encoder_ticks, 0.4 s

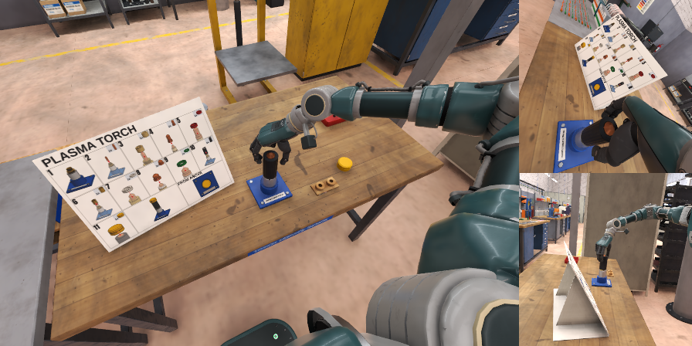R joints 100 70 -118 104 109 -38 -35, 503 -237 157, 0 -1 -100, 56 83 -1, 52, tips 15 13 125, 23 80 125, 6 81 126, -10 40 66, -21 39 59. Torso joints 767. Base. Head -24 53. Camera 121 -35 660, 55 -24 -80, -40 -92 0
3181,2843,707,3235,3291,1610,1650,52,15,13,125,23,80,125,6,81,126,-10,40,66,-21,39,59,767,0,0,2048,1779,2647

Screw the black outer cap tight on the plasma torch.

3081,2730,832,3031,3522,1287,1070,52,15,13,125,24,80,125,6,80,126,-10,40,65,-21,39,59,767,0,0,2048,1779,2646
